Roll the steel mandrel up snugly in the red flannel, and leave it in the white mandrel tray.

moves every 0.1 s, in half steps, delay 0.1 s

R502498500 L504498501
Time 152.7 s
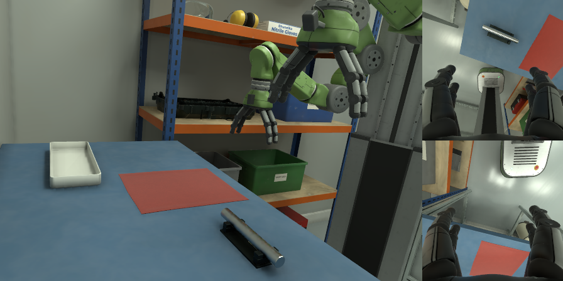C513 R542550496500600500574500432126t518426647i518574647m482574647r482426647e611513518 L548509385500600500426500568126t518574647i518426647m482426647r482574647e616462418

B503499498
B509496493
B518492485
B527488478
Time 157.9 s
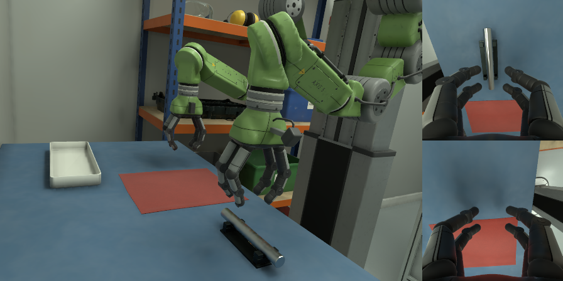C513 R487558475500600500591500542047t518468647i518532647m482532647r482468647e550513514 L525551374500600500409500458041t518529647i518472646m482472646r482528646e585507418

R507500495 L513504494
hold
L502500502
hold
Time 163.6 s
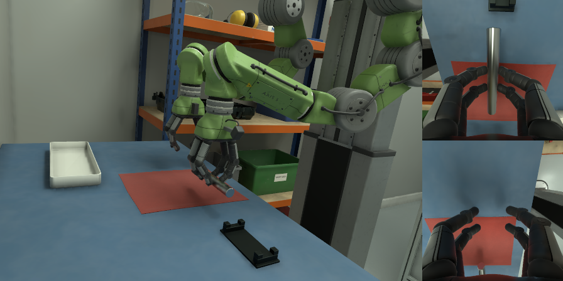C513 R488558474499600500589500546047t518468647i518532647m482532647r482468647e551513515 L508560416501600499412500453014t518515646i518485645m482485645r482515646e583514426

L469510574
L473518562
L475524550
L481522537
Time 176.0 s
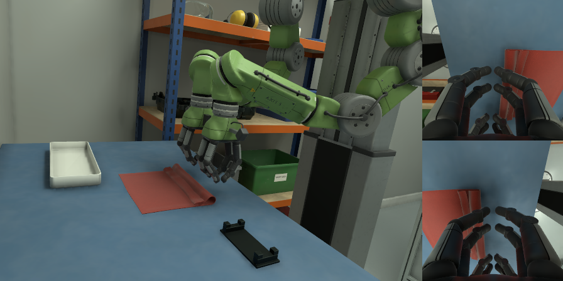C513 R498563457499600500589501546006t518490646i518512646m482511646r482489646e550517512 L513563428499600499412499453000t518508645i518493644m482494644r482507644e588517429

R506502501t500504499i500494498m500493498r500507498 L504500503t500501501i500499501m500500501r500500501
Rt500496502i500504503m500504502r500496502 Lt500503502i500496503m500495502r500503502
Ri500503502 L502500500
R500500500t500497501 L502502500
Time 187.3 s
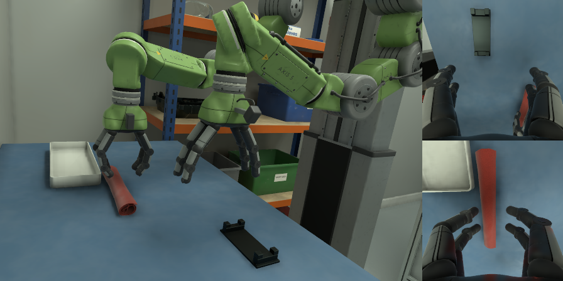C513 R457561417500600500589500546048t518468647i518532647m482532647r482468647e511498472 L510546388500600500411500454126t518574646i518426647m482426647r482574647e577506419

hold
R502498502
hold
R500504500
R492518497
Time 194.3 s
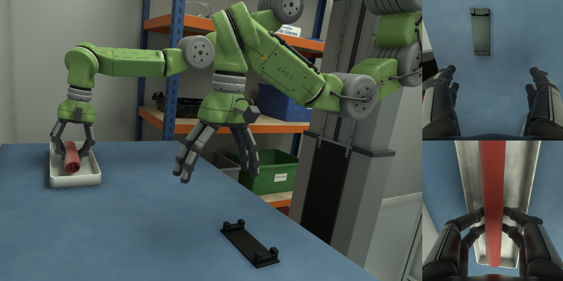C513 R412567450488599494588513546021t518484647i518521647m482520648r482484647e489490486 L510546388500600500411500454126t518574646i518426647m482426647r482574647e577506419

R504514501
R504504503
R506498503
hold
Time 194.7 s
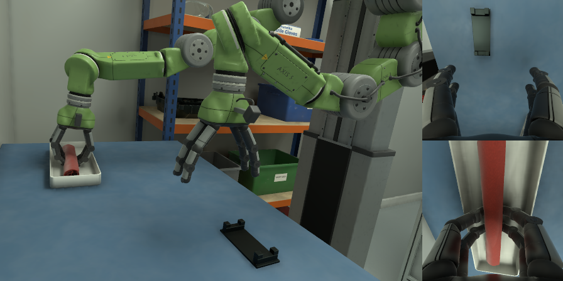C513 R412571450488599494588514546021t518484647i518521647m482520648r482484647e488489485 L510546388500600500411500454126t518574646i518426647m482426647r482574647e577506419

hold
R504500501t500517493i500474489m500474489r500524489
Rt500507496i500485494m500485494r500512494
R504498503t500495499i500499498m500500498r500497498
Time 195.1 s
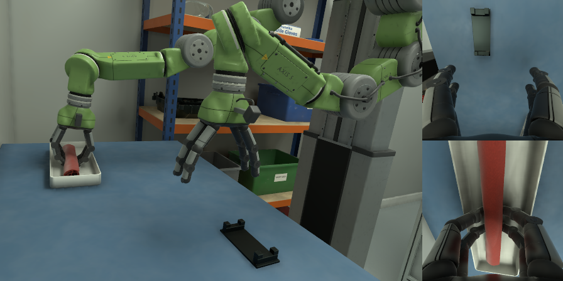C513 R412571450488599494588514546021t518484647i518521647m482520647r482484647e488488485 L510546388500600500411500454126t518574646i518426647m482426647r482574647e577506419

R504496503t500490499i500506499m500506499r500490499
Rt500490500i500507500m500508500r500490500
R504494501i500507500
R506494501t500499500i500503500m500502500r500497500
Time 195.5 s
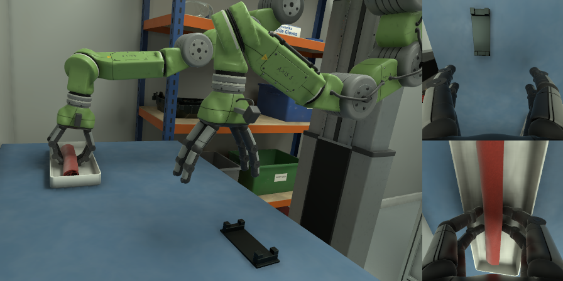C513 R412571450488599494588514546034t518475646i518524646m482524646r482476646e488488485 L510546388500600500411500454126t518574646i518426647m482426647r482574647e577506419

R506490501
R506480503t500501500i500499500r500501500
R504468503t500496500i500503500m500504500r500497500
R504460503t500491500i500509500m500509500r500491500
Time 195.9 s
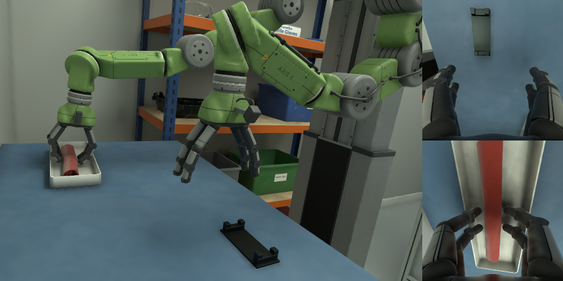C513 R412569450488599494588514546038t518473646i518527646m482527646r482473646e489489486 L510546388500600500411500454126t518574646i518426647m482426647r482574647e577506419

R506454501t500486500i500514500m500514500r500486500
R508444503t500484500i500517500m500517500r500483500
R515436507t500483500i500518500m500518500r500482500
R537438519t500483500i500518500m500518500r500482500
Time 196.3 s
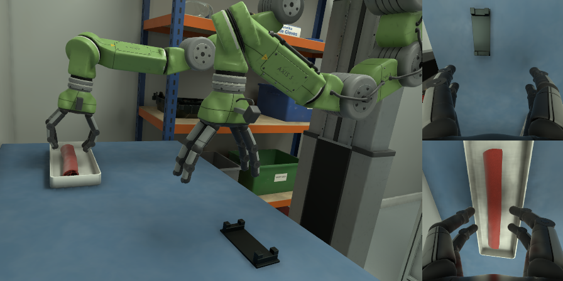C513 R412558450487599494588514546065t518459646i518540647m482540647r482460646e491491487 L510546388500600500411500454126t518574646i518426647m482426647r482574647e577506419

R562444531t500482500i500518500m500518500r500482500
R574450539t500483500i500518500m500518500r500482500
R576450540t500486501i500516500m500517500r500483500
R573454537t500493501
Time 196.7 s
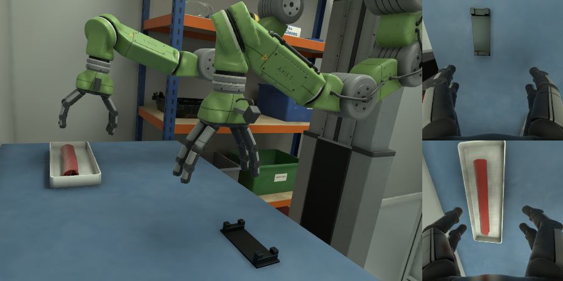C513 R424546456487599493588515545112t519435647i518564647m482564647r482437647e501498492 L510546388500600500411500454126t518574646i518426647m482426647r482574647e577506419

R564460531t500494500r500496500
R546472524t500497499i500501500
R532482516t500499499
R517490509
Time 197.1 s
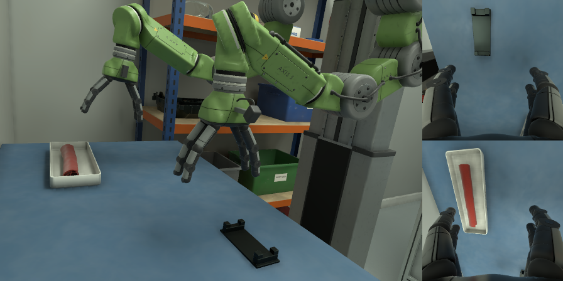C513 R437537463486599493588515545126t519425647i518574647m482575647r482426647e511502497 L510546388500600500411500454126t518574646i518426647m482426647r482574647e577506419

hold
hold
hold
hold
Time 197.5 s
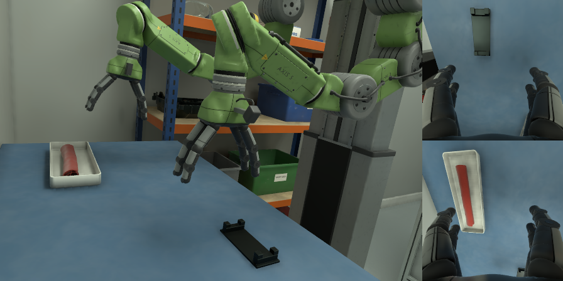C513 R439536464488599494588514546126t519426646i518574647m482574647r482426647e512501497 L510546388500600500411500454126t518574646i518426647m482426647r482574647e577506419

hold
hold
hold
hold
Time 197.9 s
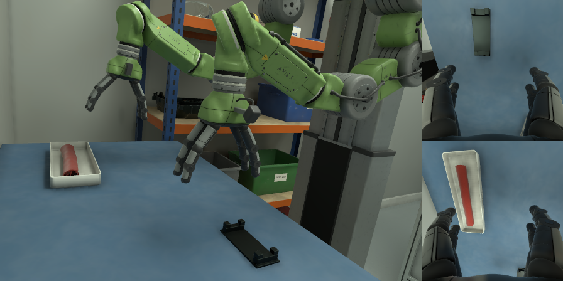C513 R439536464488599494588514546126t519426646i518574647m482574647r482426647e512501497 L510546388500600500411500454126t518574646i518426647m482426647r482574647e577506419

hold
hold
hold
hold
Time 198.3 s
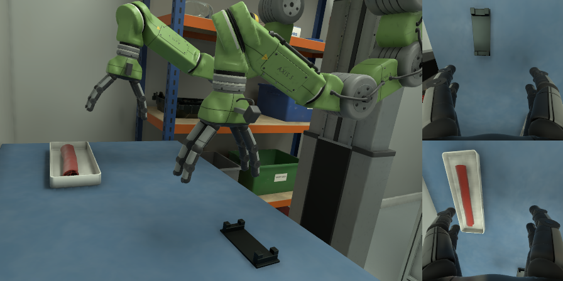C513 R439536464488599494588514546126t519426646i518574647m482574647r482426647e512501497 L510546388500600500411500454126t518574646i518426647m482426647r482574647e577506419

done
